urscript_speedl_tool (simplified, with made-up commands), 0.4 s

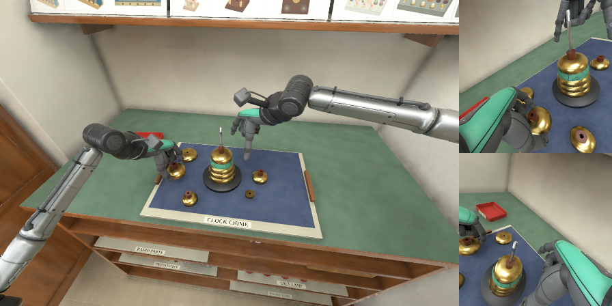R 31 336 410, -27 96 -8, -30 0 95, 72, tips 15 -12 123, 16 105 124, 6 44 74, -10 40 66, -21 39 60. L -162 412 371, 24 97 -8, -29 0 -96, 33, tips 16 -14 124, 15 -80 125, 6 -45 63, -10 -43 56, -22 -42 51. Base. Camera 484, 0 68 74, 100 -1 0

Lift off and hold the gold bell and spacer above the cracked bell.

right: speedl(in_tool([0.033, 0.001, 0.047, 0.00, 0.00, 0.00]), a=5)
right: rq_move(87)
right: set_thumb([0.000, 0.016, 0.004])
right: set_index([-0.002, -0.028, 0.005])
right: set_middle([0.000, 0.000, 0.000])
right: set_ring([0.000, 0.000, 0.000])
right: set_little([0.000, 0.000, 0.000])
left: speedl(in_tool([-0.012, 0.000, 0.051, 0.00, 0.00, 0.00]), a=5)
left: rq_move(206)
left: set_thumb([-0.005, 0.010, 0.002])
left: set_index([0.000, -0.011, 0.002])
left: set_middle([0.000, 0.000, 0.000])
left: set_ring([0.000, 0.000, 0.000])
left: set_little([0.000, 0.000, 0.000])
set_base([0.000, 0.000, 0.000])
